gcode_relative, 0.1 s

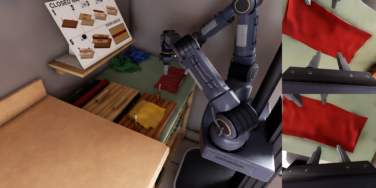R 367 -276 67, 17 0 -98, 35 -94 6, 47. L 479 -202 71, -1 -1 -100, -36 93 -1, 47. Base. Camera 161 797 680, 35 -71 -61, -89 -45 1

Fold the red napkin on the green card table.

T1 G91 G1 X1.3 Y6.6 Z-1.7 A0.7 B0.2 C-3.7 S47.0
T2 G91 G1 X2.9 Y-6.1 Z-2.3 A0.2 B0.5 C-3.5 S47.0
